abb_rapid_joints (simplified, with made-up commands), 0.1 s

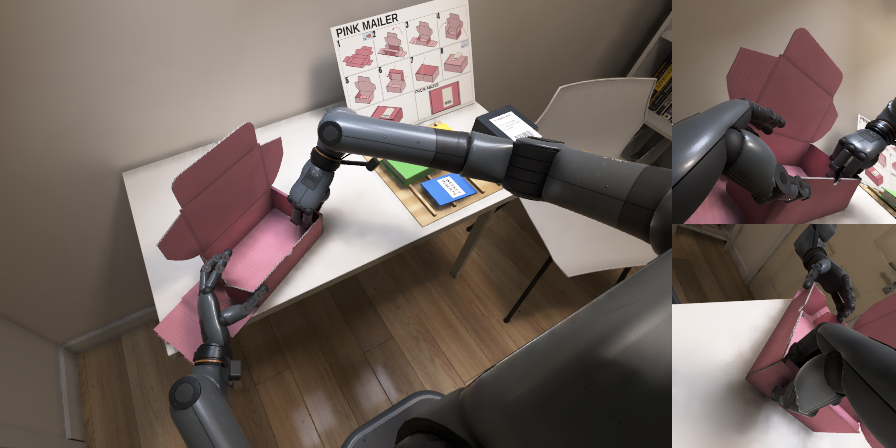R joints 56 20 -52 66 87 -71 -78, 594 34 823, 15 5 -99, -44 90 -2, 4, tips 17 38 123, 25 58 124, 6 58 124, -14 43 55. L joints -21 13 9 110 107 -39 -26, 494 217 857, 44 -87 -24, -86 -34 -38, 82, tips 22 -12 126, 29 -108 123, 6 -112 122, -19 -114 117. Torso joints 658. Base. Camera 117 225 1501, 52 -28 -81, -48 -88 0
T_ROB_R: MoveAbsJ [55.6,20.5,-51.5,66.3,87.1,-71.4,-77.9], v10, fine, tool0;
T_ROB_R: g_MoveTo 3.9;
T_ROB_R: Set_thumb [16.5,37.8,123.1];
T_ROB_R: Set_index [24.5,58.2,123.9];
T_ROB_R: Set_middle [5.6,58.3,123.8];
T_ROB_R: Set_ring [-13.6,42.7,54.7];
T_ROB_L: MoveAbsJ [-20.9,12.6,9.2,109.9,107.3,-39.4,-26.3], v10, fine, tool0;
T_ROB_L: g_MoveTo 82.0;
T_ROB_L: Set_thumb [21.5,-11.7,125.6];
T_ROB_L: Set_index [29.3,-108.3,122.5];
T_ROB_L: Set_middle [5.6,-112.1,121.7];
T_ROB_L: Set_ring [-18.7,-114.0,116.9];
Set_torso [658.3];
Set_base [0.0,0.0,0.0];

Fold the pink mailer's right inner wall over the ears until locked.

T_ROB_R: MoveAbsJ [55.8,19.6,-49.8,62.8,89.8,-72.8,-80.0], v150, fine, tool0;
T_ROB_R: g_MoveTo 0.0;
T_ROB_R: Set_thumb [20.9,67.8,109.1];
T_ROB_R: Set_index [23.6,45.5,119.0];
T_ROB_R: Set_middle [5.6,45.3,117.7];
T_ROB_R: Set_ring [-13.4,42.5,56.4];
T_ROB_L: MoveAbsJ [-20.8,12.8,8.9,109.4,106.9,-38.9,-25.3], v40, fine, tool0;
T_ROB_L: g_MoveTo 80.1;
T_ROB_L: Set_thumb [21.0,-10.7,124.6];
T_ROB_L: Set_index [29.2,-108.5,122.8];
T_ROB_L: Set_ring [-18.7,-110.7,118.3];
